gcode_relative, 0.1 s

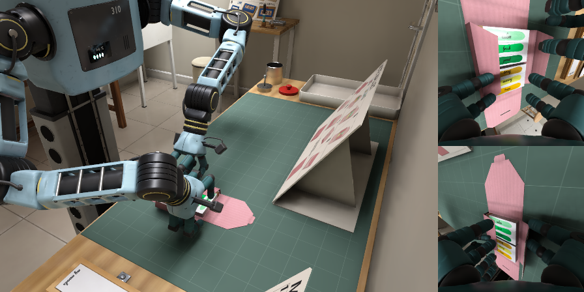R 462 -151 37, -1 58 -82, 2 -82 -58, 48, tips 19 -32 116, 19 32 116, -19 32 116, -19 -32 116. L 381 -99 35, 1 -52 -85, 2 -85 52, 48, tips 19 32 116, 19 -32 115, -19 -32 115, -19 32 115. Base. Camera 757 -598 552, -40 74 -55, 88 47 -1

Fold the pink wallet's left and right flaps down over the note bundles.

T1 G91 G1 X-0.2 Y5.7 Z3.2 A-0.6 B0.0 C0.0 S47.7
T2 G91 G1 X0.0 Y0.0 Z0.0 A0.0 B0.0 C0.0 S51.1
